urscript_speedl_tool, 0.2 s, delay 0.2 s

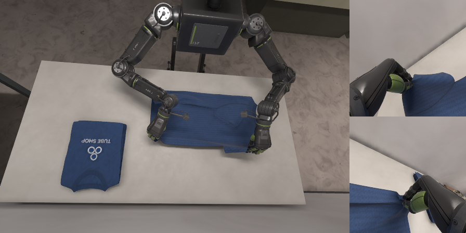R -10 865 160, -11 97 -23, -46 -26 -85, 0, tips 15 33 124, 20 47 124, 4 45 124, -13 47 121, -28 49 110. L 458 787 95, 0 95 -32, 3 32 95, 0, tips 14 -38 125, 21 -50 126, 3 -49 126, -12 -47 122, -28 -48 109. Base. Camera 1740, 9 95 31, 100 -10 0

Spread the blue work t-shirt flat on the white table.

speedl(in_tool([-0.013, -0.029, -0.029, -0.19, 0.12, -0.37]), a=5) # right
rq_move(255) # right
set_thumb([0.000, 0.000, 0.000]) # right
set_index([0.000, 0.000, 0.000]) # right
set_middle([0.000, 0.000, 0.000]) # right
set_ring([0.000, 0.000, 0.000]) # right
set_little([0.000, 0.000, 0.000]) # right
speedl(in_tool([-0.002, 0.073, -0.080, 0.24, -0.01, 0.00]), a=5) # left
rq_move(255) # left
set_thumb([0.000, 0.000, 0.000]) # left
set_index([0.000, 0.000, 0.000]) # left
set_middle([0.000, 0.000, 0.000]) # left
set_ring([0.000, 0.000, 0.000]) # left
set_little([0.000, 0.000, 0.000]) # left
set_base([0.000, 0.000, 0.00])
